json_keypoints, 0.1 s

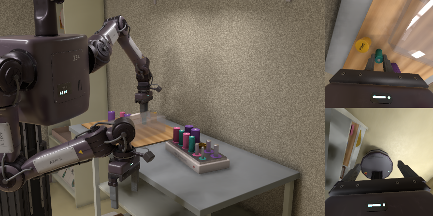R 369 -66 54, 0 0 -100, 0 -100 0, 110. L 9 755 61, 0 0 -100, -5 -100 0, 22. Base. Camera 917 -984 605, -40 88 -25, 91 42 0
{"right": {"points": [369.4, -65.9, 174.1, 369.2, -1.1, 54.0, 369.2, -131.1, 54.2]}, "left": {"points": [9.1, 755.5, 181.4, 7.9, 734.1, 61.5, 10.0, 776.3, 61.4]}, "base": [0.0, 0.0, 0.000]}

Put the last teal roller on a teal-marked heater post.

{"right": {"points": [369.4, -65.5, 174.0, 369.1, -0.8, 53.9, 369.1, -130.8, 54.2]}, "left": {"points": [9.1, 756.2, 181.5, 8.1, 740.1, 61.5, 9.7, 771.6, 61.4]}}
